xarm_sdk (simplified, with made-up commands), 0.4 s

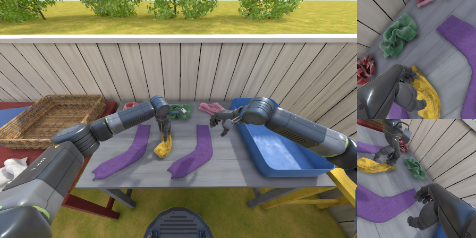R 469 -193 932, 0 0 -100, 87 50 0, 50, tips 15 14 125, 21 80 125, 4 79 125, -13 80 122, -27 82 109. L 498 65 841, -44 4 -89, -89 8 45, 60, tips 15 -9 125, 21 -84 126, 4 -84 125, -12 -85 122, -28 -86 109. Base. Head 0 43. Camera 96 -1 1385, 70 0 -71, 0 -100 0
right.set_servo_cartesian([468.7, -193.4, 932.1, 179.9, -0.2, 119.7])
right.set_gripper_position(445)
right.move_thumb(15.2, 14.1, 124.5)
right.move_index(20.9, 79.7, 125.4)
right.move_middle(4.3, 79.1, 125.5)
right.move_ring(-12.7, 80.1, 121.7)
right.move_little(-27.3, 82.0, 109.5)
left.set_servo_cartesian([497.9, 65.0, 841.4, 153.5, 0.1, -95.2])
left.set_gripper_position(535)
left.move_thumb(14.9, -8.7, 124.6)
left.move_index(21.2, -84.3, 125.6)
left.move_middle(3.6, -84.0, 125.3)
left.move_ring(-12.3, -84.9, 121.5)
left.move_little(-27.8, -86.3, 109.4)
base.move(0.0, 0.0, 0.0)
head.move(0.0, 43.0)

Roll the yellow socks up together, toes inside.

right.set_servo_cartesian([468.9, -193.8, 931.9, 179.9, -0.1, 119.7])
right.set_gripper_position(447)
right.move_thumb(15.1, 14.3, 124.5)
right.move_middle(4.3, 78.9, 125.5)
right.move_little(-27.2, 82.2, 109.4)
left.set_servo_cartesian([490.5, 65.8, 852.4, 167.3, 0.2, -96.5])
left.set_gripper_position(529)
left.move_thumb(15.0, -8.8, 124.7)
left.move_index(21.3, -84.1, 125.7)
left.move_middle(3.6, -83.7, 124.9)
left.move_ring(-12.0, -85.3, 121.1)
left.move_little(-27.8, -86.5, 109.4)
base.move(0.1, 0.0, 0.0)
